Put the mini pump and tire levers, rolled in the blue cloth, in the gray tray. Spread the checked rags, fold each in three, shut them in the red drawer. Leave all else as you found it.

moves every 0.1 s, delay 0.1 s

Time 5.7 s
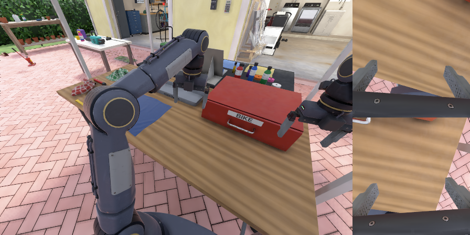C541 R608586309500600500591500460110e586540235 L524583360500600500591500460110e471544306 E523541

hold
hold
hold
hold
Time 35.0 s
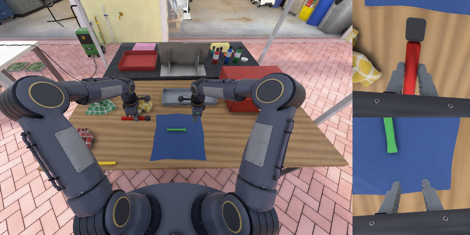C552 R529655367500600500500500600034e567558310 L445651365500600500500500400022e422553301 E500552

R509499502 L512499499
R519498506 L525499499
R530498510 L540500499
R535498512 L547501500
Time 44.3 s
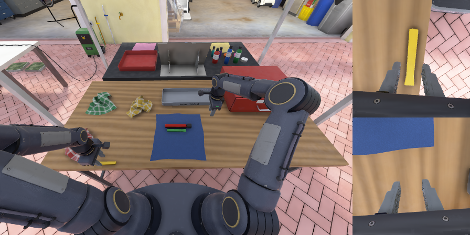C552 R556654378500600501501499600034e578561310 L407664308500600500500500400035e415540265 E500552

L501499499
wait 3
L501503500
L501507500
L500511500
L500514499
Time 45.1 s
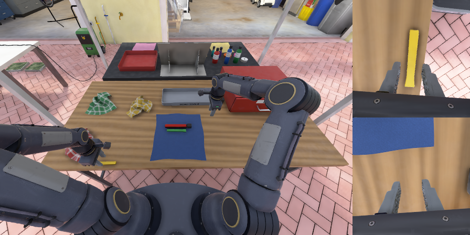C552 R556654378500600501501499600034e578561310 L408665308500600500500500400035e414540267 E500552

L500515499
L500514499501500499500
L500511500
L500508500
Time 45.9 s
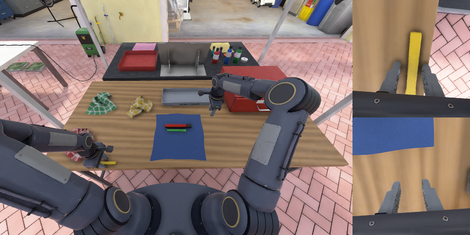C552 R556654378500600501501499600034e578561310 L407674308500600500499500400035e410544274 E500552

hold
hold
hold
L501499499500500500497
hold
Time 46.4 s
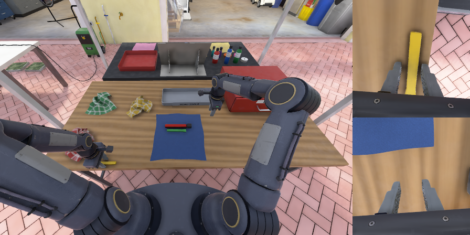C552 R556654378500600501501499600034e578561310 L407674308500600500499500400032e410544274 E500552

L500499499500500500497
L500499499
L500499499500500500497
hold
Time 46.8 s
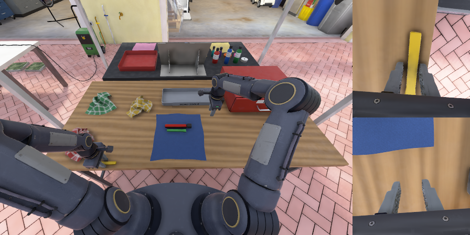C552 R556654378500600501501499600034e578561310 L407674308501600500500500400026e410544274 E500552

L500500499500500500497
hold
L500499499500500500497
hold
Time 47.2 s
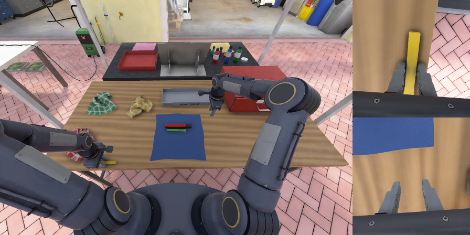C552 R556654378500600501501499600034e578561310 L407674308501600500499500400019e410544274 E500552

L501499500500500500497
hold
hold
L500499499500500500497
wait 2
L501488500501500501500
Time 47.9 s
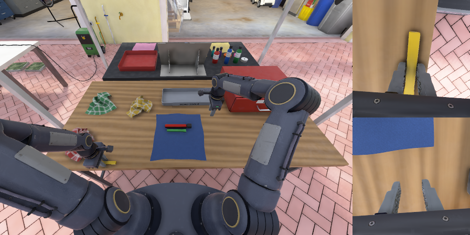C552 R556654378500600501501499600034e578561310 L407674308501600500499500400019e410544274 E500552

L502476501
L508470505
L515474509
L527478517
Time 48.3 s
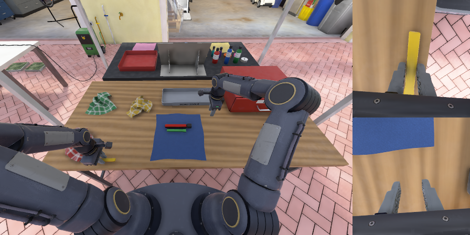C552 R556654378500600501501499600034e578561310 L409666309500600501499501400019e414541268 E500552

L537483524
L545488528
L548492528
L546495526
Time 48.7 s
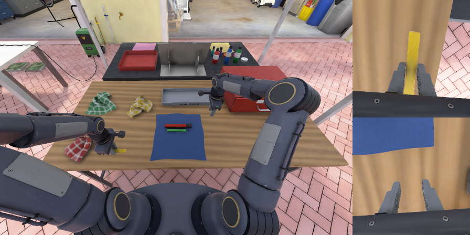C552 R556654378500600501501499600034e578561310 L425658320500600500499500400019e417539269 E500552

L543498524
L542500523
L543500524
L544499524
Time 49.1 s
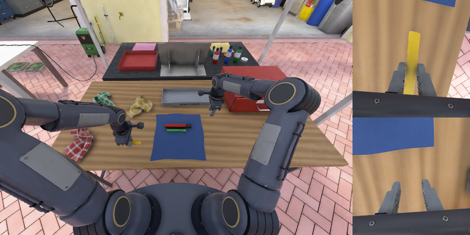C552 R556654378500600501501499600034e578561310 L443658330499600500499500400019e420541280 E500552

L545499524
L544499523
L544500523
L545500523
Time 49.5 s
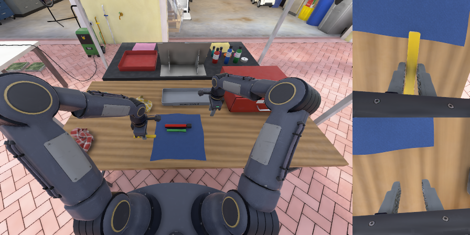C552 R556654377500600501501499600034e578561310 L461658340500600500500500400019e427545292 E500552

L544499522
L543499521
L541499520
L540500519
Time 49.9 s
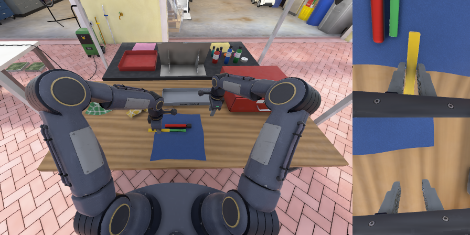C552 R556654377500600501501499600034e578561310 L478658348500600500500500400019e437549303 E500552

L540500518
L539504516
L535508513
L528514509
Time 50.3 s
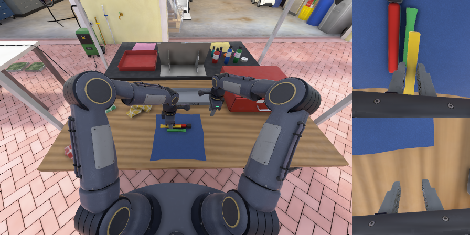C552 R556654377500600501501499600034e578561310 L496659356500600500499500400019e448555310 E500552

L518515506
L508511503
hold
hold
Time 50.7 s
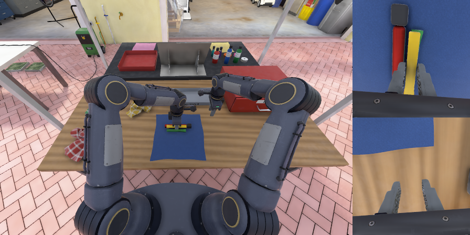C552 R556654377500600501501499600034e578561309 L503664359500600500500500400019e455560315 E500552

hold
L500499499
L500500499
L500505498
L499509498
L499508498
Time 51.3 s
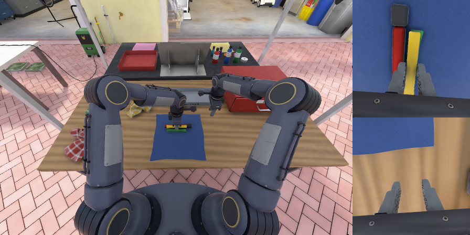C552 R556654377500600501501499600034e578561310 L503664359500600501499501400019e455560315 E500552

hold
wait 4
L499499500
hold
hold
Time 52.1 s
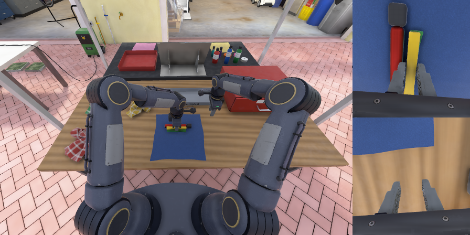C552 R556654377500600501501499600034e578561310 L503667358500600500499500400019e456561316 E500552

L499499499
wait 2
L500501499
L500502499
L499503499499500500500
L499503499
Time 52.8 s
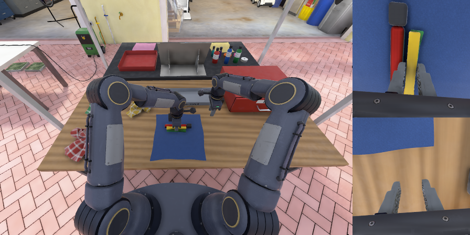C552 R556654377500600501501499600034e578561310 L502667358500600500500500400019e456561316 E500552

L499503499
L500503499
L500499499
hold
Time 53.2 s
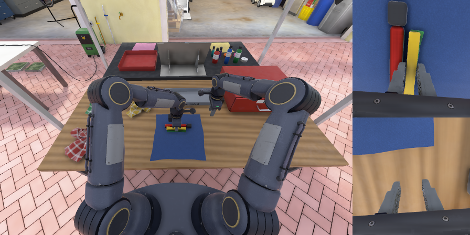C552 R556654377500600501501499600034e578561310 L502668358500600500500500400019e456562317 E500552

hold
hold
L499499499
hold
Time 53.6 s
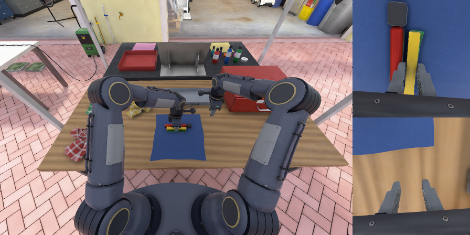C552 R556654377500600501501499600034e578561310 L502668358500600499499499400019e456562317 E500552

L499499499500500500507
hold
hold
hold
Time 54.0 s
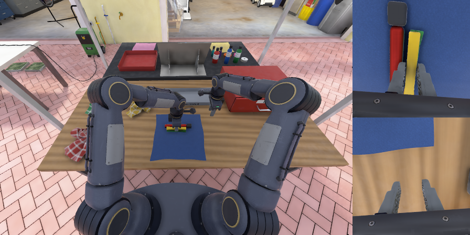C552 R556654377500600501501499600034e578561310 L502668358500600499499499400019e456562317 E500552

hold
hold
hold
hold
R493501503500500500497 L499489500501500500500
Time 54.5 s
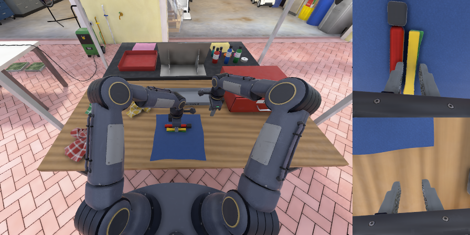C552 R556654377500600501501499600034e578561310 L502668358500600499499499400026e456562317 E500552

R485503506500500500496 L498480500501500499503
R479505508 L495481503
R477505508500500500500 L490489507
R478506508 L482495516
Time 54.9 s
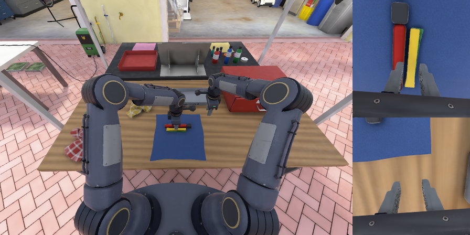C552 R551655380500600500501500600031e575563313 L501663359500600500500500400026e454559315 E500552

R479505507 L474496523
R481505506 L468498529
R482505504 L466499531
R485507504 L465499532
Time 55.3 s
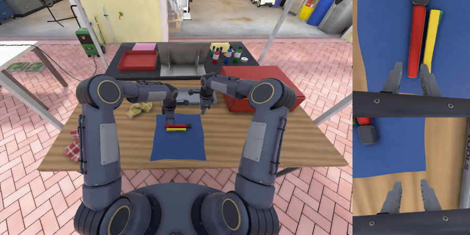C552 R543658383500600500501500600030e570566317 L492661368501600500499500400029e449562316 E500552

R487509503 L467500530
R490513502 L473505527
R491516502 L478511522
R495516501 L486515515
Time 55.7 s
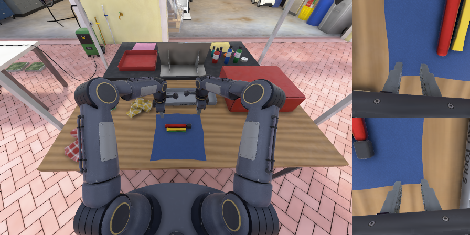C552 R537662385500600500501500600030e566569320 L479662381501600500499500400029e443567320 E500552

R497513500 L491515509
R499508499 L496510504
hold
L500499499
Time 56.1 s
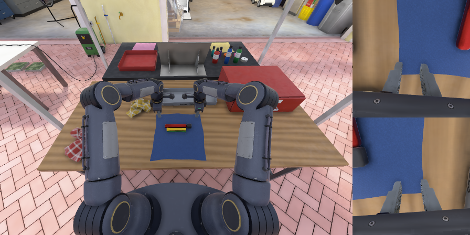C552 R536667385500600500501500600030e565572322 L475668385501600500499500400029e443573323 E500552

hold
hold
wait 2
L501499499
hold
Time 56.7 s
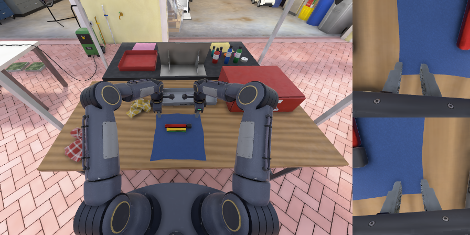C552 R536668385500600500501500600030e565572322 L475668386500600500499500400029e443573323 E500552

hold
hold
R500505499 L500504499
R500510499 L500510499
R501513498 L499513498500500501500
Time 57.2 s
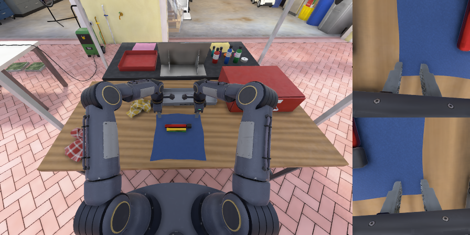C552 R536668385500600500501500600030e565573322 L475668386501600500499500400029e443573324 E500552

R501512498 L499512498
R500507498 L500507498
hold
hold
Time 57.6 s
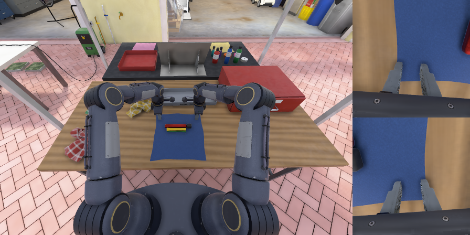C552 R536673385500600500501500600030e565575323 L475673385500600500499500400029e443575325 E500552

hold
R500500499 L500500500
R500502499 L500501500
R500503499 L500503499
R501503499 L500503499
L500504499
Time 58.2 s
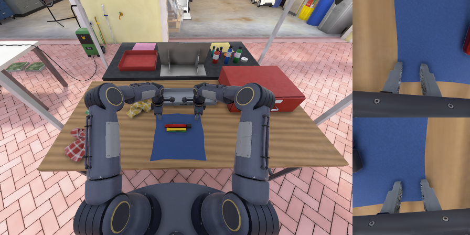C552 R536674385500600500501500600030e565575323 L475674386500600500499500400029e444575325 E500552

R501503499499500500497
R500503499499500500490
R500503499500500500490
R500503499500500500492 L500503498500500500495
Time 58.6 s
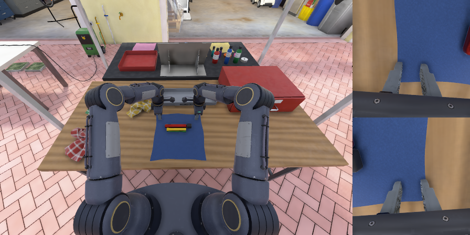C552 R536674385500600500501500600030e565576324 L475674386500600500500500400029e444576326 E500552

R501503497499500500504 L500503497
R501502496499500500497 L500503496500500500490
R501502495 L500502495500500500490
R501502495500500500490 L499502495500500500495
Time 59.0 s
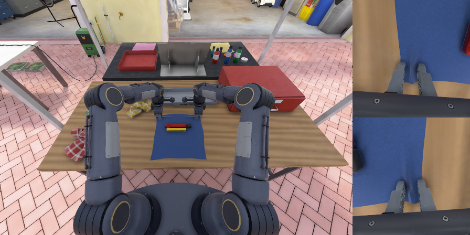C552 R536674385500600500501500600022e565575324 L475674385500600501500501400019e443575325 E500552

R500502495500500500490 L499503495
R500502494499500500490 L499502495500500500496
R500503495499500500490
R501503495499500500490 L500503496499500500497
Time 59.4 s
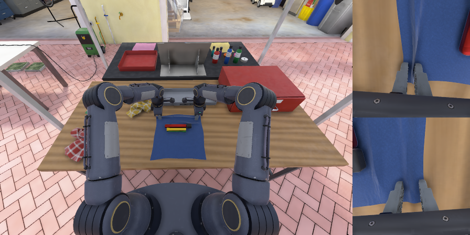C552 R536674384500600500501500600019e565574323 L475674384500600501499501400010e443574325 E500552

R501502495500500500494 L500503495
R501502495500500500495 L500503495500500500495
R501502496 L500503495
L499503495
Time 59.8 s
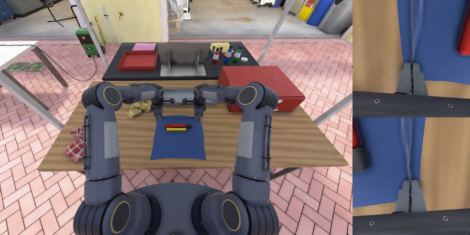C552 R536674383499600501501499600002e566574323 L475674383500600501500501400002e443574324 E500552

R500503497
hold
hold
R501502497
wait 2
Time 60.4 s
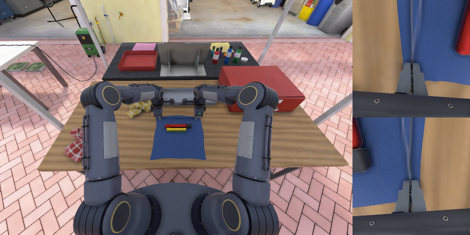C552 R536674382500600501501499600002e566573322 L475674383500600501500501400002e443573324 E500552

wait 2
Le495506503
Le490510504
R500501498 L500501497e489509503
R500498497501500499500 L500498497501500501500e493503500
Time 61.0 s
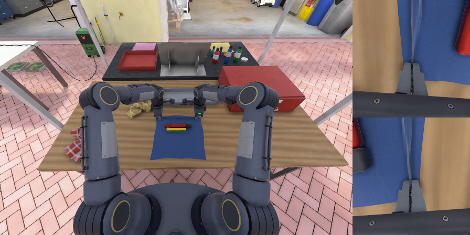C552 R536673382499600501501499600002e566573322 L475674383500600501500501400002e441574324 E500552

R501494496503500499500 L500494496502500500500e496495497
R501488495505500500500 L499488495504500500500e497487493
R500484495506500500500 L499484493506500500500e497483490
R500485493507500500500 L500485492507500500500
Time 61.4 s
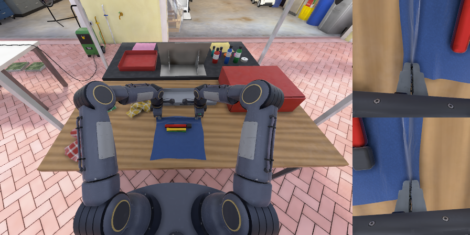C552 R536671381500600505501495600002e566570320 L475671381500600505500505400002e438572323 E500552

R500487491508500500500 L500487491508500500500
R501487489508500500500 L500487489508500500500
R500488488508500500500 L500488488508500500500
R500490487508500500500 L500490487508500500500
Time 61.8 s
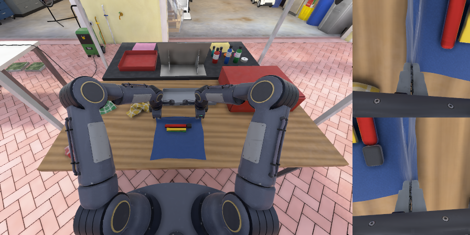C552 R536665377500599516501484599002e567562314 L475665377500599516500516401002e437564317 E500552

R500493486508500500500 L499493486508500501500
R500495486509500500500 L500495485509500501500
R500495485509500500500 L500496485509500500500
R500496485509500499500 L500496485509500500500
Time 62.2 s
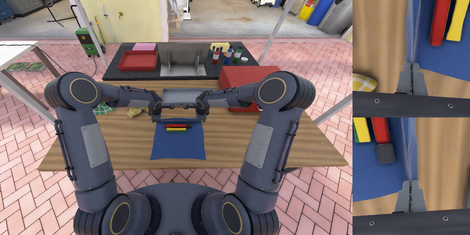C552 R536663372500596528501472596002e566554307 L475663372499596528500528404002e438556310 E500552

R501497485509500499500 L500497485509500500500
R500499484509500500500 L500498484509500500500
R500500485508500500500 L500500485509500500500
R500503485508500500500 L500502486508500501500
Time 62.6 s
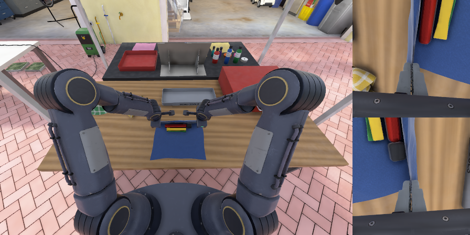C552 R536662366500592540500460592002e561548300 L475662366500592540500540408002e442549304 E500552

R500506486507500500500 L500504487507500501500
R499510487505500500500 L499504489506499500500
R500505491504500500500 L499504491505499500500
R501500492503501499500e420512482 L499503493504500500500
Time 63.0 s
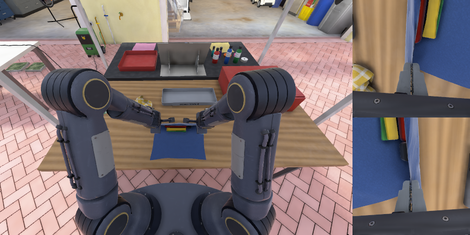C552 R535665361500588548500452588002e541544296 L475664361499587549500549413002e452545299 E500552

R501498495504501499500e442515486 L499503494503500500500
R502503494505501500500e454519492 L500505493504500500500
R501507492506500500500e455524494 L500509490505500500500
R501508492505500500500e463523496 L500509491505500500500
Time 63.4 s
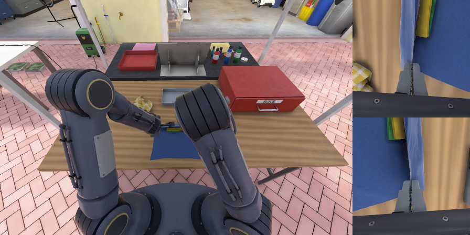C552 R536666358501585553501447585002e514550290 L475666359500585553499553415002e454546299 E500552

R501507494504500499500 L501507494
L501503496502500500500
R501501498501500500500
hold
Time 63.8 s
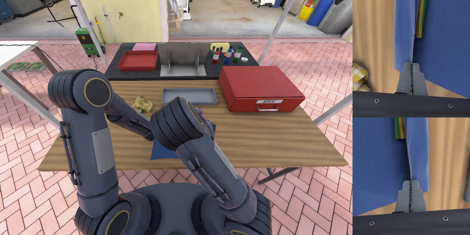C552 R536668357501582557500443582002e502558288 L475668357500583556500556417002e451548303 E500552

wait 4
R501500499
hold
hold
R501499499500500500518 L500500499500500500518
hold
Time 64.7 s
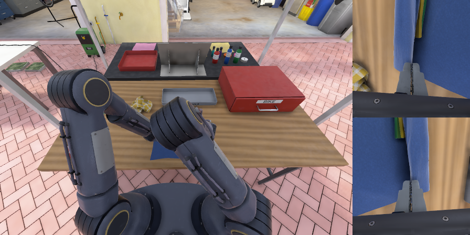C552 R536668356501582557500443582002e502558289 L475668357500583556500556417002e450548303 E500552

hold
hold
hold
hold
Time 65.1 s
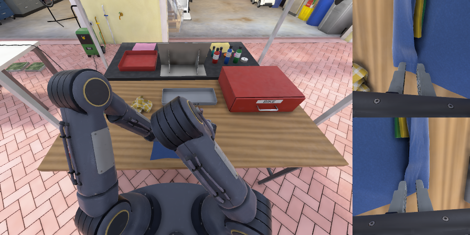C552 R536668356501582557500443582020e502558289 L475668357500583556500556417020e450548303 E500552

hold
hold
R500499492497500500500 L501498492497500500500
R499498484493500501504 L501497485494500500504
R500497482491500501500 L501496483492500500500e516489484
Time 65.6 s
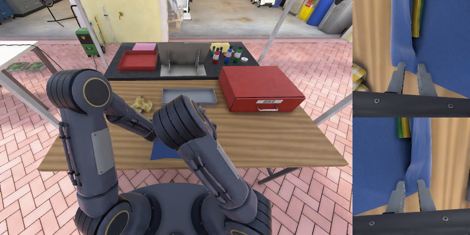C552 R536668354501584554500446584020e504557288 L475668355500584554500554416020e451548302 E500552

R500497486491500500500 L500496487492500500500e522489482
R500502485490500500500e571473512 L500494490492500500500e519491484
R500497489492500500500e593476515 L501494491493500500503e508493488
R500494493494500500500e597487514 L501494493493500500500e492496495
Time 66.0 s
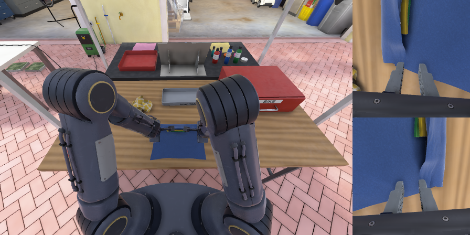C552 R536668348500591542501458591024e524545290 L475666350500590544499544410027e457543296 E500552

R500490496495500500500e589498510 L501495492493500500500e478499500
R501490494493500500500e569504506 L500494492492500500500e471501503
R500490493492500500503e543504501 L500494491492500500500e473502503
R499493491491500500504 L499494491491500500500e475503503
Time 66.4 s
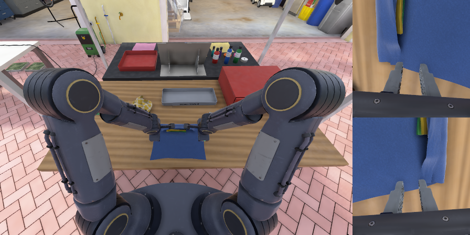C552 R536664347501594535501465594024e559543293 L475664347500594535500535406027e450542294 E500552

R499493487487500500500 L499492487487500500500
R499491484484500501500 L500491484484500500503
R499491481483499501500 L501491482483500499500
R499492482484499500500 L501493483484500499500
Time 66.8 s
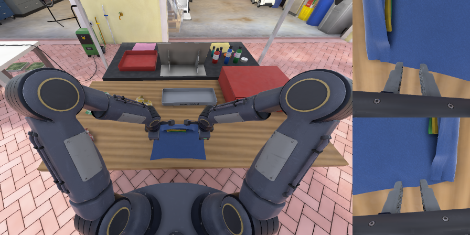C552 R536661341500599516501484599028e569544293 L475661342500599517500517401027e440544295 E500552

R499495486488500500500 L500494486487500500500
R499497491491500500503 L500496490491500500500
R500499495
R500499498 L500500498
